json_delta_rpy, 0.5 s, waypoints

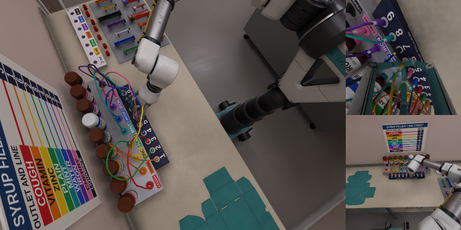R 635 -246 72, 50 3 -87, -46 85 -24, 8, tips 0 -11 198, 5 3 197, -11 9 199. Base. Camera 624 -16 784, -18 -20 -96, -88 48 7

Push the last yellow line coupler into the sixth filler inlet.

{"arm": {"position": {"x": 0.3, "y": -0.2, "z": -7.7}, "rotation": {"roll": -0.1, "pitch": 0.1, "yaw": 0.0}, "grip": 0.10, "thumb": {"thumb_x": 0.0, "thumb_y": 19.6, "thumb_z": -8.1}, "index": {"index_x": -20.6, "index_y": -12.0, "index_z": -10.5}, "middle": {"middle_x": 25.5, "middle_y": -17.1, "middle_z": -12.5}}, "base": {"forward": -0.1, "left": 0.0, "turn_left": 0.0}}
